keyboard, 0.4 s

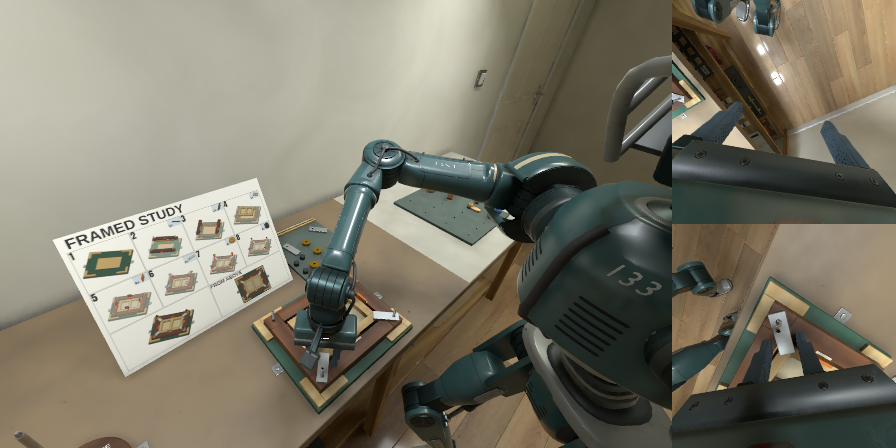R 12 575 344, 0 100 1, -100 0 6, 34. L 134 375 10, 0 100 0, 3 0 -100, 110. Base. Camera 1432, 4 57 82, 100 -6 0

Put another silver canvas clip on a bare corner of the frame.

R> a4 r12 w76 e14 z3
